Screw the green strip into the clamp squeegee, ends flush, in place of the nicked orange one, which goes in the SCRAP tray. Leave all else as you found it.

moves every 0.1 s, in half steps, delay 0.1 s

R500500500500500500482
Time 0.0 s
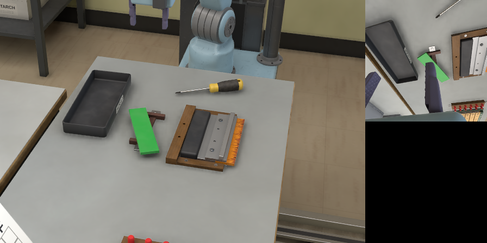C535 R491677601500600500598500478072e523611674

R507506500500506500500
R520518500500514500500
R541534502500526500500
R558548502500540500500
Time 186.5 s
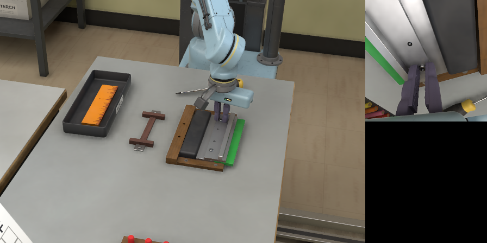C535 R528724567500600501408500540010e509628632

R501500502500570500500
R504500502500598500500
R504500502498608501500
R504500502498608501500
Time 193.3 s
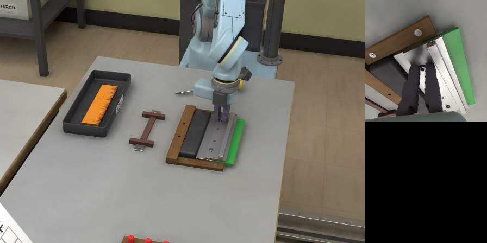C535 R530725565501600499584499446009e533626632

R496500498500612500500
R496500498500612500500
R494500499500616500500
R494500499502614499500
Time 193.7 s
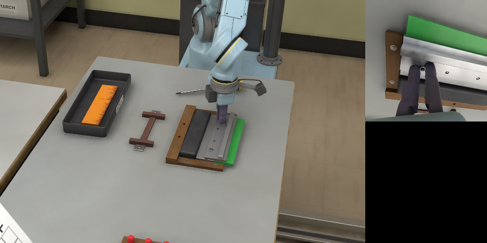C535 R529725565500600499504499400009e542627632

R496500501502616499500
R497500502500614500500
R495500504500614500500e546512496
R495500504500614500500
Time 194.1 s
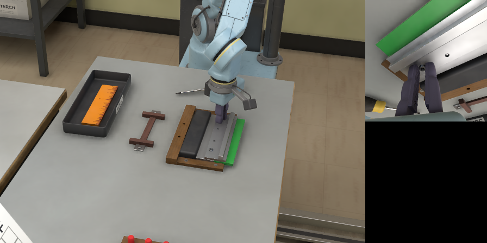C535 R528724565500600500434499425010e548628631

R498502504500614500500
R498502504500614500500
R499502506500616500500
R499502506500612500500
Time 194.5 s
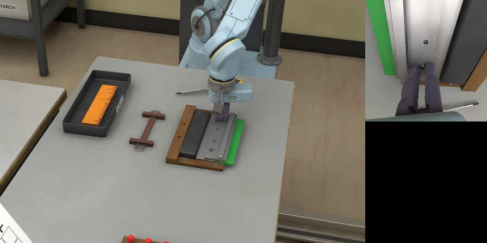C535 R527724566500600500400500502010e558632630

R501502504500606500505
R500502503501566502500
R498502501501524502500
R500500500
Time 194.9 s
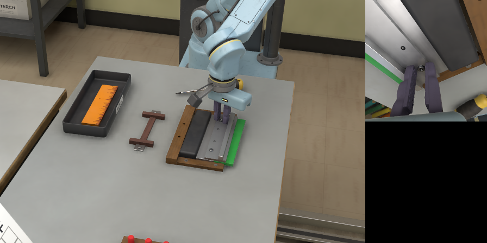C535 R527724567499600500419499559015e568638628

hold
R498500501
R497500502e506504498
R497500502e507506500
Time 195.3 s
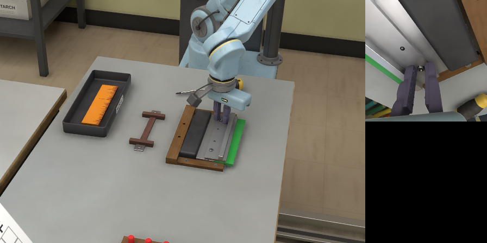C535 R527724567499600500419499559015e568638628

hold
hold
hold
R500480500
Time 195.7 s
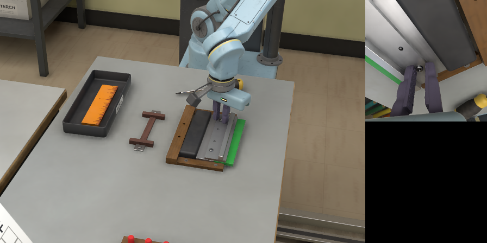C535 R527724567499600500419499559015e569638628

R500460503500496500540
R505452516500472500500
R510456530500442500500
R513474545500418500500
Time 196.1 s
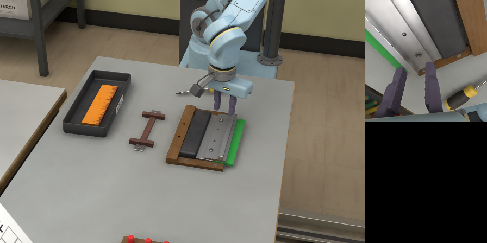C535 R528716570499600500411499546036e567634633

R513494552500404500500
R516502555500396500500
R516502555500396500500
R516504555502396499500
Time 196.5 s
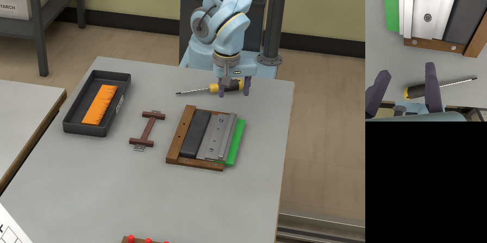C535 R531714582499600499406499466055e554621649

R516504555502394499500
R516502555500396500500
R516502555500396500500
R516504555500398500500
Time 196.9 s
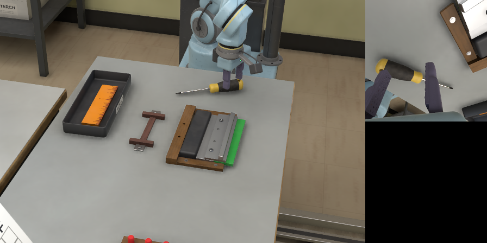C535 R534715593500600499450499414055e546616657

R515504551501404502500
R511502539501426502500
R507502527502450499500
R503502515502474499500
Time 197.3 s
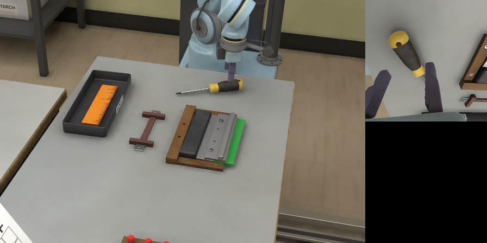C535 R537716603500600499512499401055e538613666

hold
hold
hold
R502518499500498500500
R502536499
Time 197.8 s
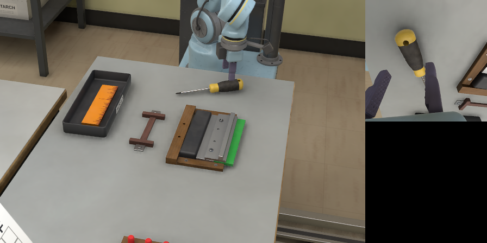C535 R537716604500600500519500402055e537613667

R500546500501498502500
R498548504
R497538510
R497522512
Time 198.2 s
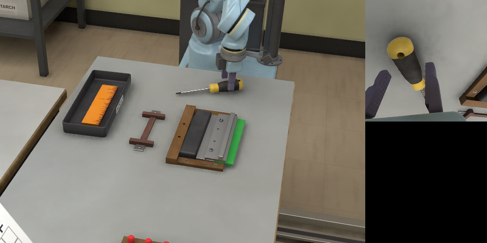C535 R537725604499600500520500402054e542615660

R499510508
hold
hold
R500498500500500500460
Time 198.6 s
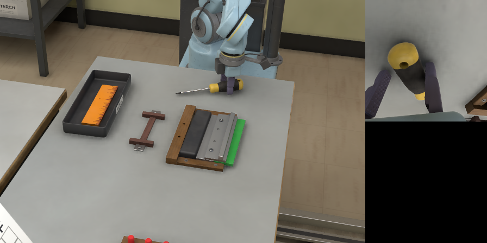C535 R537728606499600500520500402055e542615659

R500500500500500500460
R500500500500500500460
R500500500500500500460
R500500500500500500467
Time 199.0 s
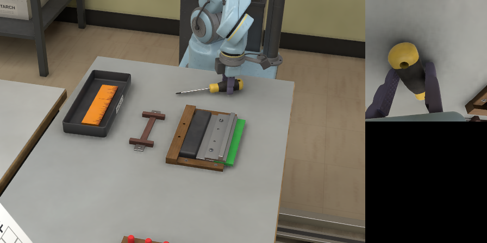C535 R537728606499600500520500402031e542615659

hold
hold
hold
R500486500
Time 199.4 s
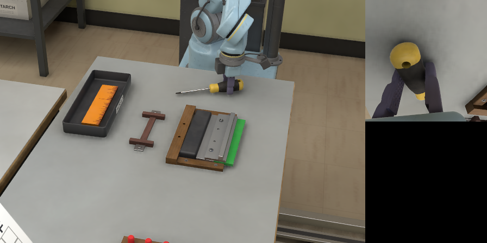C535 R537728606499600500520500402030e542615659

R500472500
R500460500
R500454500
R500456500
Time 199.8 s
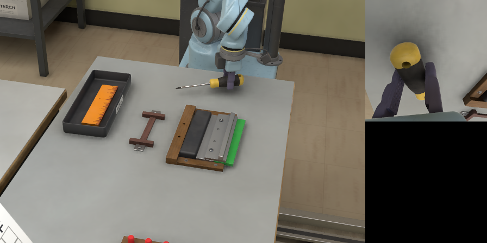C535 R537723606500600500520500402030e540614664

R500466500
R500482500
hold
hold
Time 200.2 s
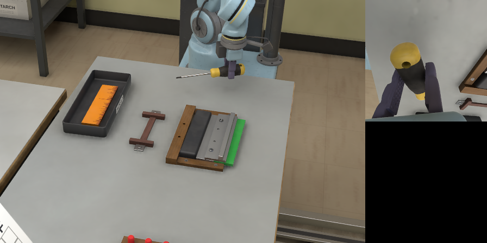C535 R537716606500600500520500402030e536612669

hold
R498488487502500489500
R497472472503498478500
R495456456507498465500
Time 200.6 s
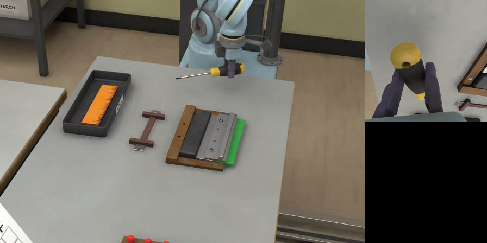C535 R537714604505600501520500402030e536612668

R497444445510498453500
R496436436511498447500
R494434435510498446500
R493434436511498445500
